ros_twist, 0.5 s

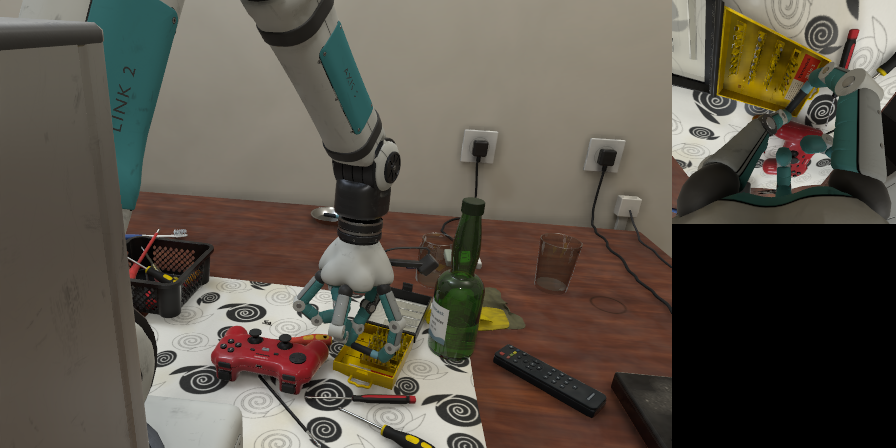R 412 -195 46, -9 2 -100, -66 74 8, 21, tips 0 2 145, 54 -18 147, 16 22 108, -16 22 108, -26 -8 108. Camera -200 -212 466, 92 7 -38, 9 -99 5

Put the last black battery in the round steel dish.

twist: {linear: {x: 0.003, y: 0.003, z: 0.026}, angular: {x: 0.00, y: 0.00, z: -0.05}}
gripper: {position: 0.020}
thumb: {thumb_x: 0.000, thumb_y: 0.000, thumb_z: 0.000}
index: {index_x: 0.000, index_y: 0.000, index_z: 0.000}
middle: {middle_x: 0.000, middle_y: 0.000, middle_z: 0.000}
ring: {ring_x: 0.000, ring_y: 0.000, ring_z: 0.000}
little: {little_x: 0.000, little_y: 0.000, little_z: 0.000}
